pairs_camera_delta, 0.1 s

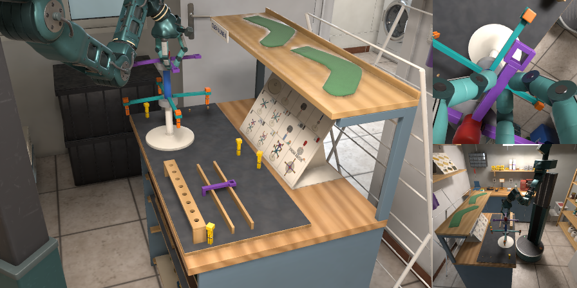R -149 -258 1430, 3 86 51, -93 22 -30, 12, tips 0 -18 153, 11 6 152, -10 6 152. Base. Camera 834, 1 -86 -51

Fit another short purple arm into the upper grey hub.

position x=+0 y=+3 z=+2 rotation rx=-0.1 ry=+0.0 rz=-0.1 grip=-11 thumb thumb_x=+0 thumb_y=+8 thumb_z=-4 index index_x=-1 index_y=-5 index_z=-1 middle middle_x=+3 middle_y=-5 middle_z=-2 | base forward=+0 left=+0 turn_left=+0.0
